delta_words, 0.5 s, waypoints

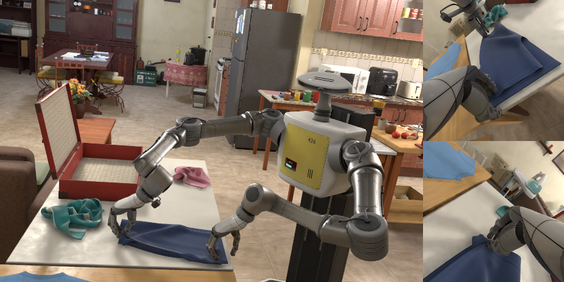R -228 734 1236, -4 100 5, -99 -3 -11, 1, tips 17 43 133, 25 60 135, 6 61 135, -11 59 132. L 126 739 1187, 12 99 2, 99 -12 10, 38, tips 14 -23 134, 25 -78 135, 7 -78 135, -11 -79 132. Base. Camera 762, 3 29 96, 99 -11 0

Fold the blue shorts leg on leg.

R up 13 away 2 tipaway 0 open 18t498489500i500509500m500508500r500510500 L down 1 tipaway 0 close 1t500500500i499500500m500500499r500500500 B500500500
